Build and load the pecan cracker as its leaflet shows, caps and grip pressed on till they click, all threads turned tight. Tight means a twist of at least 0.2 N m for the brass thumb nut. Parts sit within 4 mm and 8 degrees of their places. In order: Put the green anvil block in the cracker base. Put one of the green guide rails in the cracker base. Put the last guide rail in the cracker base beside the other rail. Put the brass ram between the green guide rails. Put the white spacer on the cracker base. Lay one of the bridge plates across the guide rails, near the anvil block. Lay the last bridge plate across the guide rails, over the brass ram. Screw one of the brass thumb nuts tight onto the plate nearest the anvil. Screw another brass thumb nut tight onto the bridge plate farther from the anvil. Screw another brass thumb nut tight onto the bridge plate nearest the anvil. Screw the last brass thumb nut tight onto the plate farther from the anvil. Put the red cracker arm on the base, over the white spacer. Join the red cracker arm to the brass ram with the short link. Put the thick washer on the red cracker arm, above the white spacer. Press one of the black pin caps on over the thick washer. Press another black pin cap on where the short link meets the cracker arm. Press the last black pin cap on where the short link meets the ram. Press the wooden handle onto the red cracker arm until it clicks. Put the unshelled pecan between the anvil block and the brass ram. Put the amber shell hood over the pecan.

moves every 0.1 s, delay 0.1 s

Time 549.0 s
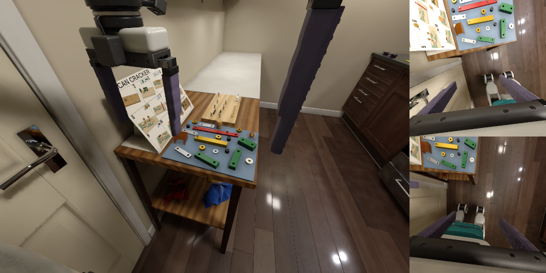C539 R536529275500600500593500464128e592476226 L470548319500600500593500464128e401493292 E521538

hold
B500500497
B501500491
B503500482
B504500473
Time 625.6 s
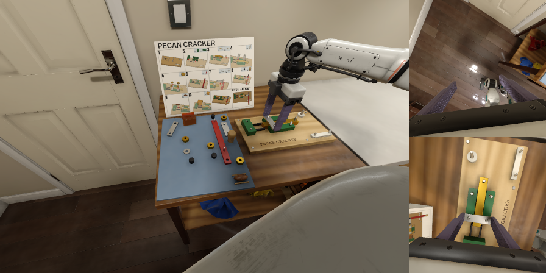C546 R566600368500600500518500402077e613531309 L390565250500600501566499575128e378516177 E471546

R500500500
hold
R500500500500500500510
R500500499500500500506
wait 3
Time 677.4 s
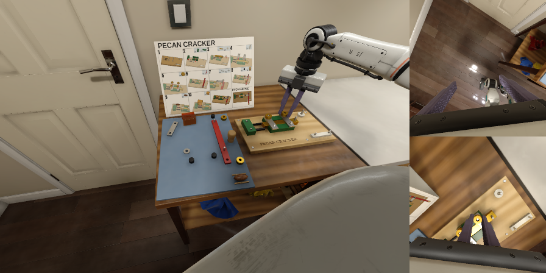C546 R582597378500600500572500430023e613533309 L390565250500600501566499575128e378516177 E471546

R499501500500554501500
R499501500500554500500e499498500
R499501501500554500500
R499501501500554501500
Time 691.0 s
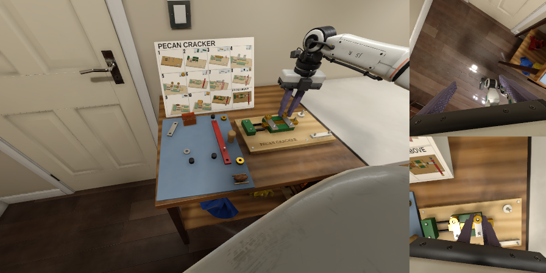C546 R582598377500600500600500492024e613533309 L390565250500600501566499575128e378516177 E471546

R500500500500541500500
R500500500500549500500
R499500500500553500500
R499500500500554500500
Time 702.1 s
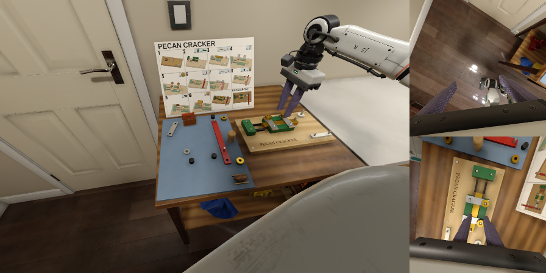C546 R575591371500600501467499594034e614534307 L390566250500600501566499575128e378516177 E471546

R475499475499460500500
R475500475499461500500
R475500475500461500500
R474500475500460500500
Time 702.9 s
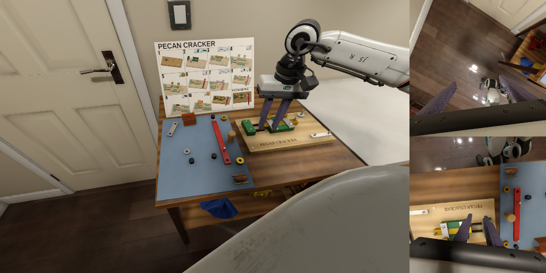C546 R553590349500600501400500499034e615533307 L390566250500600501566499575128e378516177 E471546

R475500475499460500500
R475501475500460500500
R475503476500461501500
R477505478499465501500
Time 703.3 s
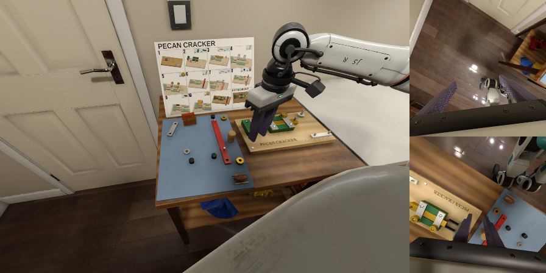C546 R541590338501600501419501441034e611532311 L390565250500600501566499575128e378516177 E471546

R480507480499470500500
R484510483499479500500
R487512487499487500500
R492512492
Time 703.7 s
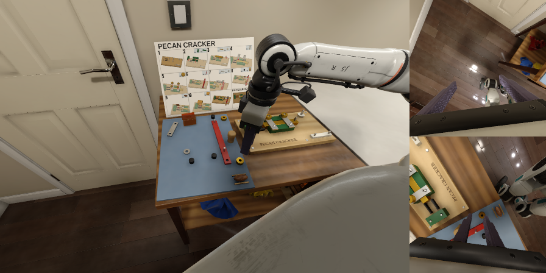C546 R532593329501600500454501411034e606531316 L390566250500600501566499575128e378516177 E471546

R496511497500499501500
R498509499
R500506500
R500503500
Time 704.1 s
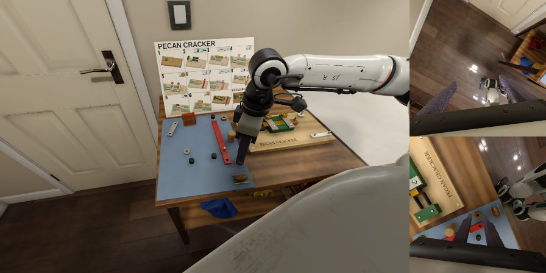C546 R530598326500600500459500409034e605532317 L390565250500600501566499575128e378516177 E471546

hold
hold
R500503500
R500508500e499498500
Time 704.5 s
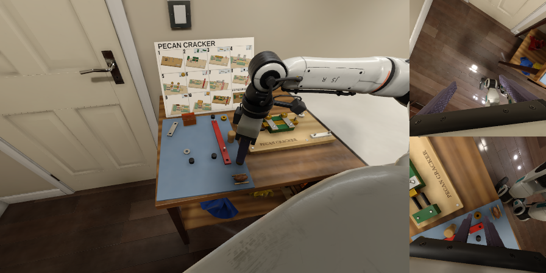C546 R530599326500600500459500409034e605533317 L390566250500600501566499575128e378516177 E471546

R500514500
R500517501
R500516500
R500510500
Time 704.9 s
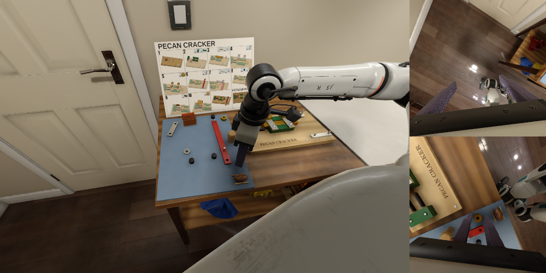C546 R530606327500600500459500409034e605533317 L390566250500600501566499575128e378516177 E471546

R500504500
hold
hold
R500500500500500500476
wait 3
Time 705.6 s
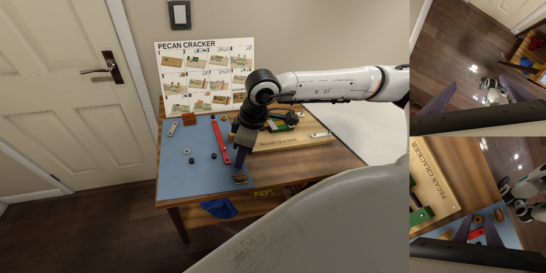C546 R530608326500600500459500409034e604534317 L390566250500600501566499575128e378516177 E471546

hold
hold
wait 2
R500497500500495500500
R500492500500488500500
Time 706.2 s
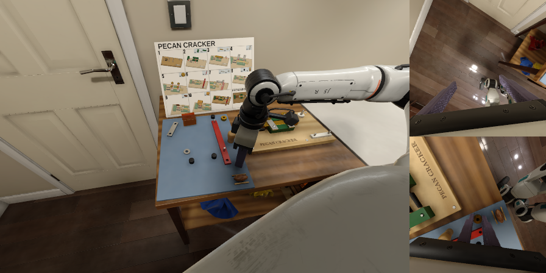C546 R530608326500600500459500409023e604534317 L390566250500600501566499575128e378516177 E471546

R500486501500479500500
R501481501500471500500
R504476504500465500500
R508473507500461499500
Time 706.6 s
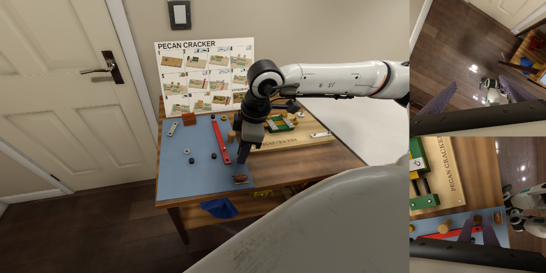C546 R530602327500600500489500401023e605533317 L390566250500600501566499575128e378516177 E471546

R514475512500460499500
R519478518500459500500
R523483522500459500500
R526489524500459499500
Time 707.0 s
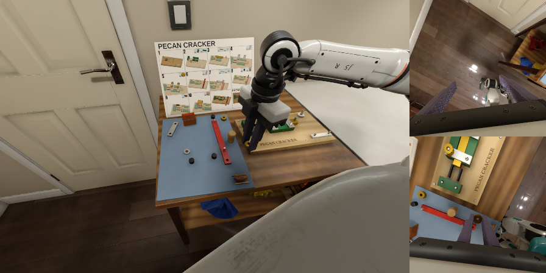C546 R536591332499600500548500412023e609532313 L390566250500600501566499575128e378516177 E471546

R527495526500459499500
R528498527500459499500
R528499527501459499500
R527500526501460500500
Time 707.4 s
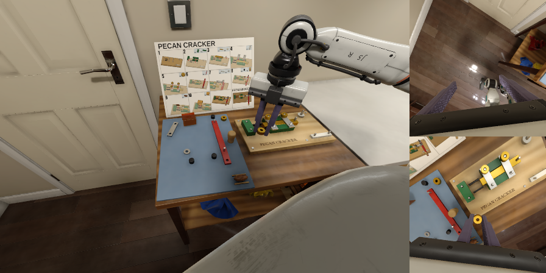C546 R548587344500600499590500457023e613533309 L390566250500600501566499575128e378516177 E471546

R527501525501464500500
R526501523501469499500
R523502521501477499500
R519503519500486500500
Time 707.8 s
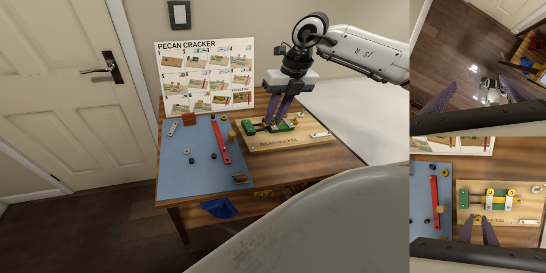C546 R560588355500600500599500511023e616534306 L390566250500600501566499575128e378516177 E471546

R514505514500494500500
R510506510
R505507505
R501508501
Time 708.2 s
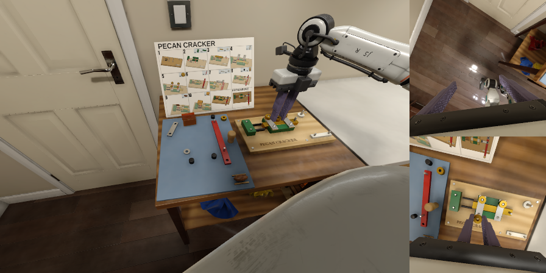C546 R567590361500600500597500524023e616535306 L390566250500600501566499575128e378516177 E471546

R500507500
R500505500
R500503500
hold
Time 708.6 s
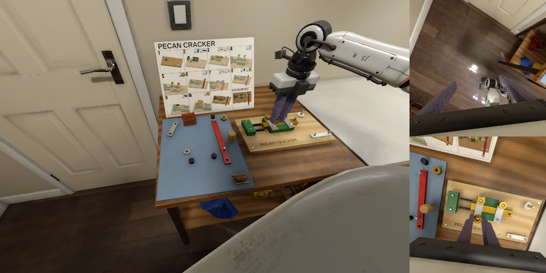C546 R567593362500600500597500524023e616535305 L390566250500600501566499575128e378516177 E471546

hold
R500502500
R500505500
R500506500
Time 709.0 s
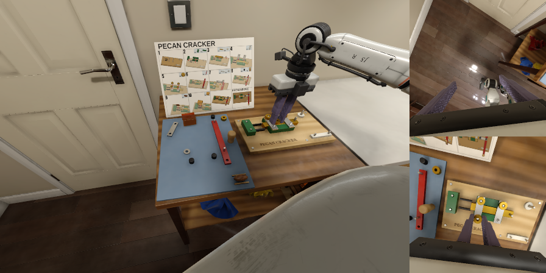C546 R567594362500600500597500524023e616535305 L390566250500600501566499575128e378516177 E471546

R499506500
R499505500
R500505500
R501505499
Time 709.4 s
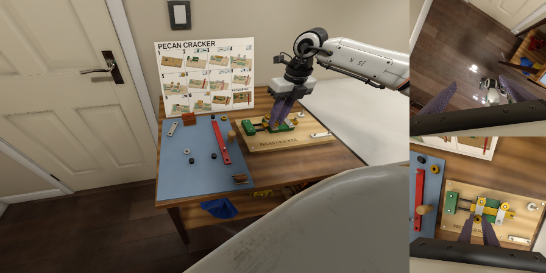C546 R567596362500600500597500524023e616535305 L390566250500600501566499575128e378516177 E471546

R500505499
R500503500
hold
hold
R500502500500513500500
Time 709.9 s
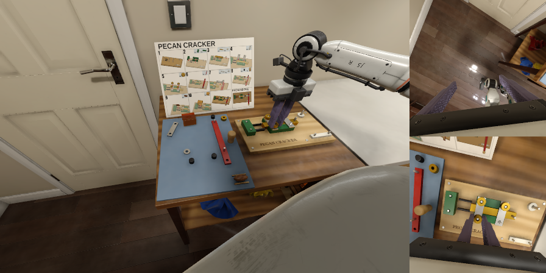C546 R567598362500600500597500524023e616536305 L390566250500600501566499575128e378516177 E471546

R500502500500529500500
R500502500500542500500
R500502500500550500500
R500502500500553500500
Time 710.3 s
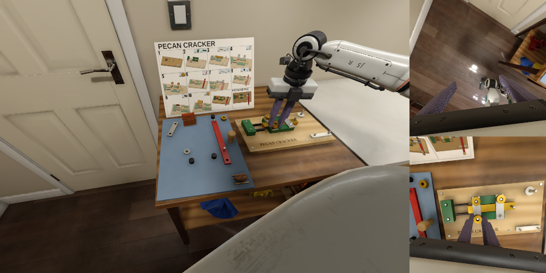C546 R567598362500600500599500485023e616536305 L390566250500600501566499575128e378516177 E471546

R500502500500554500500
R500502500500554500500
R500502500500554500500
R500502500500555500500
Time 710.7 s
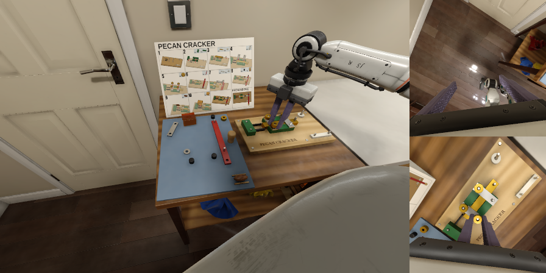C546 R567598362500600500557500418023e616536305 L390566250500600501566499575128e378516177 E471546

R499501500500555500500
R499501500500554500500
R499501500500554500500
R500501500500554500500
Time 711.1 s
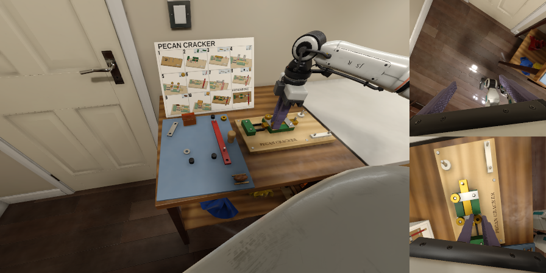C546 R567598361500600500477500403023e616536305 L390566250500600501566499575128e378516177 E471546

R500501500500554500500
R500501501500554500500
R500501501501554500500
R500501501501554500500e501496499 Le500501500
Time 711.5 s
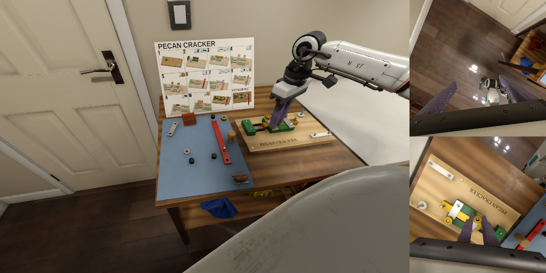C546 R567598361500600500413500451023e616537305 L390566250500600501566499575128e378516177 E471546

R500501501500554500500
R500500501500554500500
R500500501500553500500
R500500501500553500500
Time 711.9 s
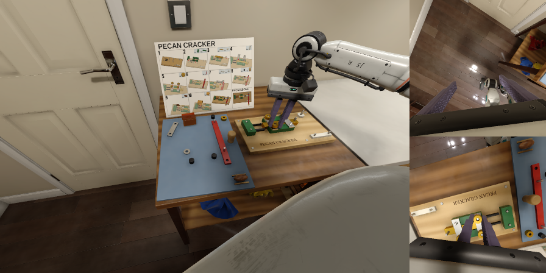C546 R567598361500600500405500532023e616536305 L390566250500600501566499575128e378516177 E471546

R500500501500554500500
R500500501500554500500
R500500500500552500500
R500500500500545500500
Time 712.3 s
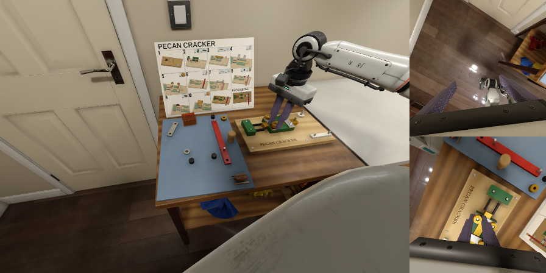C546 R567598361500600500459500591023e616536305 L390566250500600501566499575128e378516177 E471546

R500500500500534500510
R500500500500519500506
hold
hold
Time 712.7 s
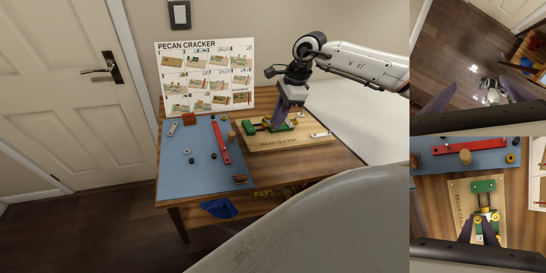C546 R567598361500600500510500599023e616536305 L390566250500600501566499575128e378516177 E471546

R500500500500498500500
R500500500500486500500
R500500500500472500500
R500500500500459499500
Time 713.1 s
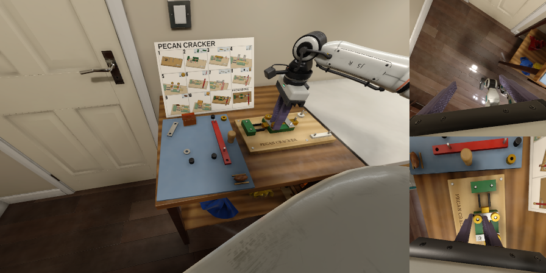C546 R567598361500600500502500600029e616536305 L390566250500600501566499575128e378516177 E471546

R500500500500450499500
R500500500500447500500
R500500500500447500500
R500500500500447500500
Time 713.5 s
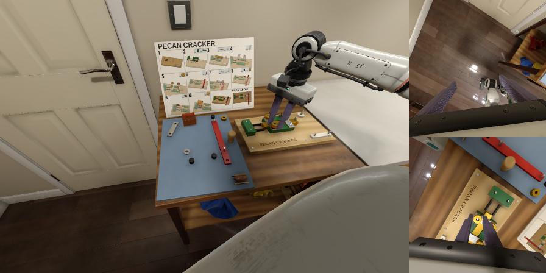C546 R567598361500600500436500577029e616536305 L390566250500600501566499575128e378516177 E471546

R500500500500446500500
R500500500500446500500
R500500500500446500500
R500500500500447500500e500496500 Le500501500
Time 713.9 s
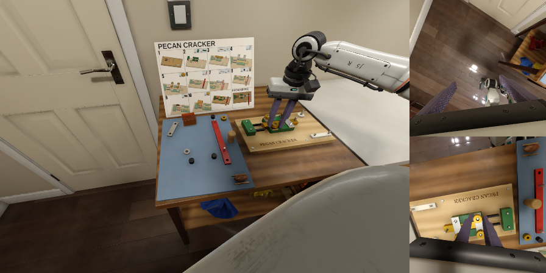C546 R567598362500600500400500504029e616537305 L390566250500600501566499575128e378516177 E471546

R500500500500447500500
R500499500500446500500
R500501499499446500500
R500500500500447500500
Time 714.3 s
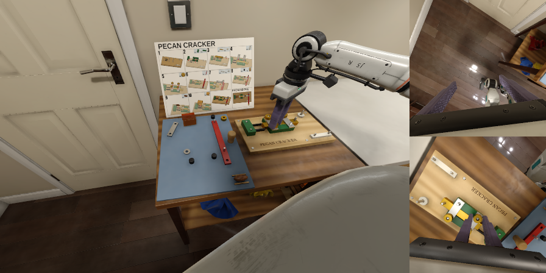C546 R567598361500600500429500429029e616536305 L390566250500600501566499575128e378517177 E471546

R500500501500447500500
R500500500500446500500
R500500500500446500500
R500500500500446500500
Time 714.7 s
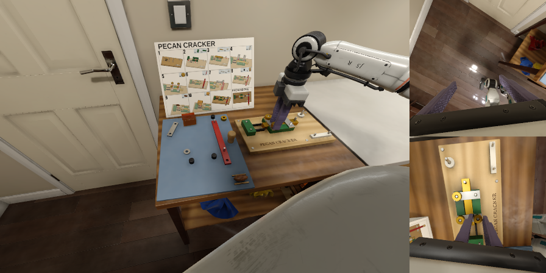C546 R567598361500600500504500400029e616536305 L390566250500600501566499575128e378517177 E471546

R500500500500447500500
R500500500500447500500
R500500500500446500500
R500500500500446500500
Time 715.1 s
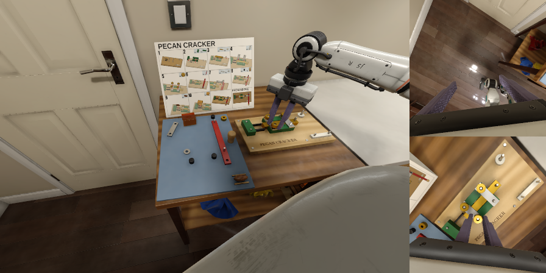C546 R567598361500600500577500436029e616536305 L390566250500600501566499575128e378517177 E471546

R500500500500448500500
R500500500500456499500
R500500500500466499500
R500500500500481500500
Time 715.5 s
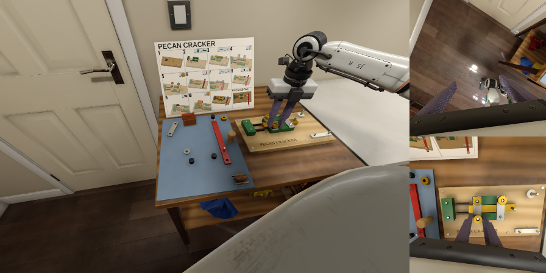C546 R567598361500600500600500507029e616537305 L390566250500600501566499575128e378517177 E471546

R500500500500494500500
hold
R500500500500500500480
hold
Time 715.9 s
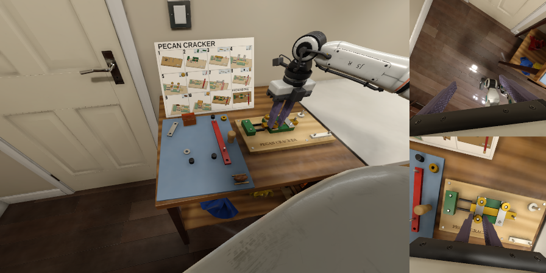C546 R567598362500600500597500524029e616537305 L390566250500600501566499575128e378517177 E471546

hold
hold
hold
hold
hold
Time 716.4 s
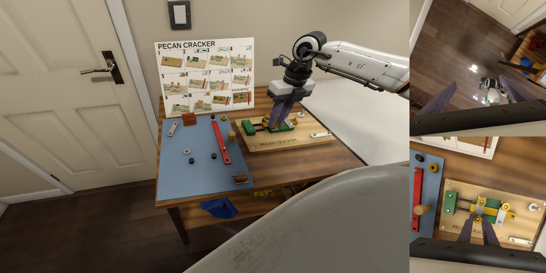C546 R567598361500600500597500524024e616537305 L390566250500600501566499575128e378517177 E471546

hold
R500500500500514500500
R500500500500530500500
R500500500500541500500
R500500500500549500500
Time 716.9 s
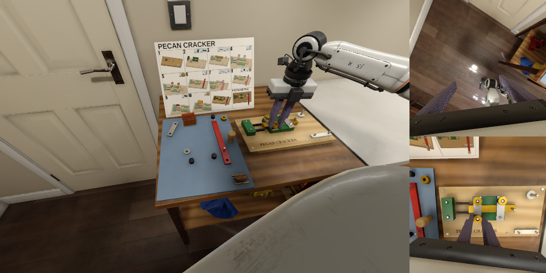C546 R567598361500600500600500494024e616537305 L390566250500600501566499575128e378517177 E471546

R500500500500553500500
R500500500500554500500
R500500500500554500500
R500500500500553500500
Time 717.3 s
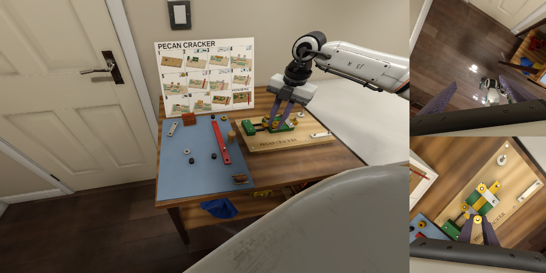C546 R567598361500600500564500423024e616537305 L390566250500600501566499575128e378517177 E471546

R500500500500553500500
R500500500500554500500
R500500500500554500500
R500500500500554500500
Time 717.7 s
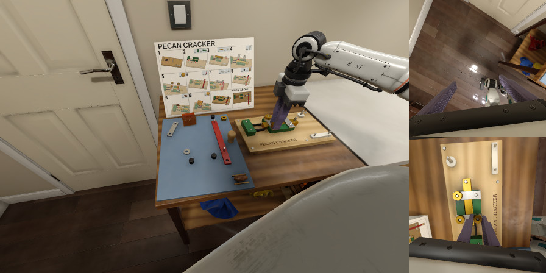C546 R567598361500600500487500401024e616537305 L390566250500600501566499575128e378517177 E471546

R500500500500554500500
R500500500500553500500
R500500500500553500500
R500500500500554500500
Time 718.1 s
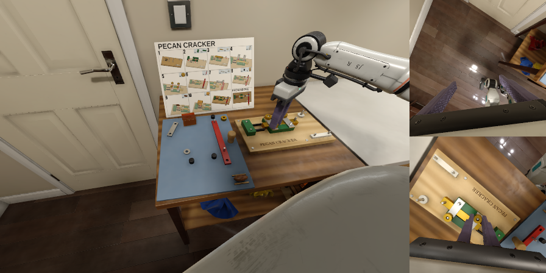C546 R567598361500600500418500443024e616537305 L390566250500600501566499575128e378517177 E471546

R500500500500554500500
R500500500500554500500
R500500500500554500500e500496500 Le500501500
R500500500500553500500
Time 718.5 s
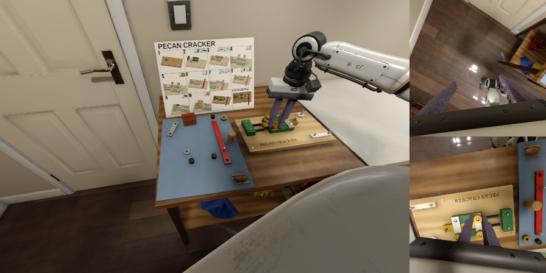C546 R567598361500600500402500522024e616538305 L390566250500600501566499575128e378517177 E471546

R500500500500553500500
R500500500500554500500
R500500500500554500500
R500500500500552500500
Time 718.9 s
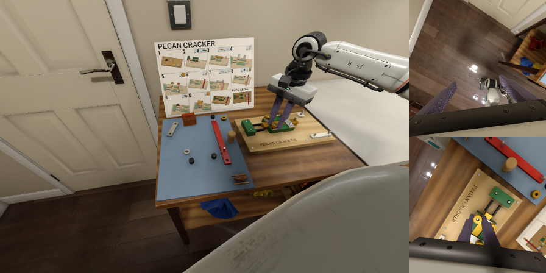C546 R567598361500600500450500587024e616537305 L390566250500600501566499575128e378517177 E471546

R500500500500545500500
R500500500500534500510
R500500500500519500506
hold
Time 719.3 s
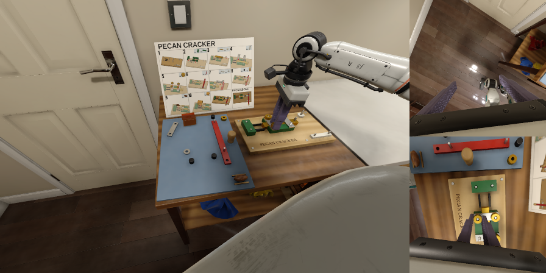C546 R567598361500600500509500600024e616537305 L390566250500600501566499575128e378517177 E471546

hold
hold
hold
R500500500500498500500
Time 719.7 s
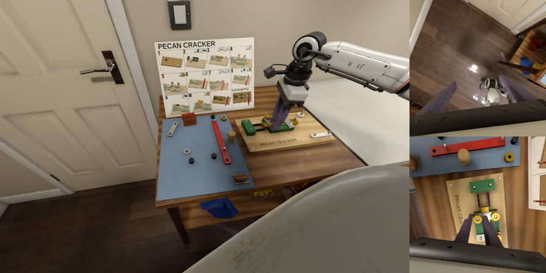C546 R567598361500600500511500599030e616537305 L390566250500600501566499575128e378517177 E471546

R500500500500486500500
R500500500500472500500
R500500500500460500500
R500500500500451500500
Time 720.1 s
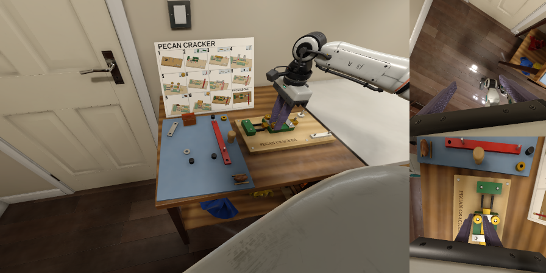C546 R567598361500600500481500598030e616537305 L390566250500600501566499575128e378517177 E471546

R500500500500447500500
R500500500500446500500
R500500500501446500500
R500500500501446500500
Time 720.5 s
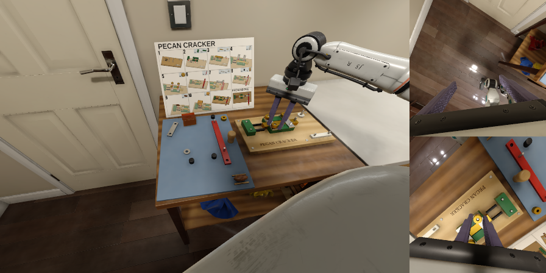C546 R567598361500600500415500553030e616537305 L390566250500600501566499575128e378517177 E471546

R500500500500447500500
R500500500500447500500
R500500500500446500500
R500500500500446500500
